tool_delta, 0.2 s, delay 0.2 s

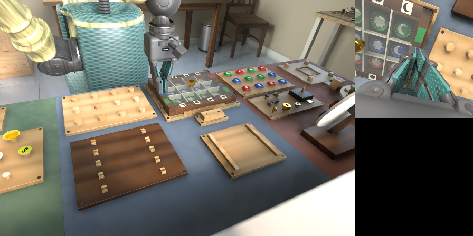R -27 331 585, 0 100 0, -91 0 -42, 6. Camera 381, 4 61 79, 100 -7 0

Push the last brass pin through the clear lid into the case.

R500500512500500500494
